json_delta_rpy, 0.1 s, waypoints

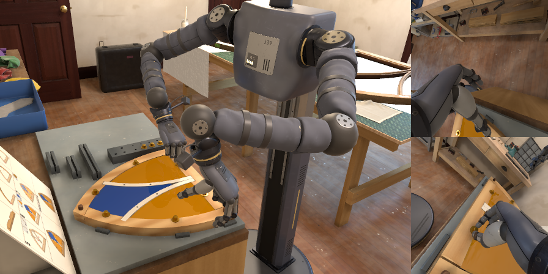R 367 -110 67, 0 3 -100, 12 99 3, 1, tips 16 36 124, 16 59 125, 7 45 66, -10 42 58, -22 41 53. L 585 290 200, 18 -29 -94, 49 -80 34, 84, tips 3 26 115, 21 -73 126, 2 -74 126, -10 -40 67, -22 -39 60. Base. Camera 1042 786 761, -59 -66 -47, -76 65 3

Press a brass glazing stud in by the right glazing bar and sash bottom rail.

{"right": {"position": {"x": 0.2, "y": 0.0, "z": 6.9}, "rotation": {"roll": -0.2, "pitch": -0.1, "yaw": 0.9}, "grip": 0.00, "thumb": {"thumb_x": 0.3, "thumb_y": 4.7, "thumb_z": -1.3}, "index": {"index_x": 1.2, "index_y": -5.8, "index_z": -1.7}, "middle": {"middle_x": 0.0, "middle_y": 0.0, "middle_z": 0.2}, "ring": {"ring_x": 0.0, "ring_y": 0.0, "ring_z": 0.8}, "little": {"little_x": 0.8, "little_y": -0.2, "little_z": -0.6}}, "left": {"position": {"x": -0.8, "y": -0.6, "z": -0.2}, "grip": 0.86, "thumb": {"thumb_x": -0.7, "thumb_y": -0.2, "thumb_z": -0.4}, "index": {"index_x": 0.0, "index_y": 1.1, "index_z": 0.0}, "middle": {"middle_x": 0.0, "middle_y": 0.2, "middle_z": 0.0}, "ring": {"ring_x": -0.1, "ring_y": 0.2, "ring_z": -0.8}, "little": {"little_x": 0.5, "little_y": 0.1, "little_z": -0.7}}, "base": {"forward": -0.1, "left": 0.0, "turn_left": 0.0}}
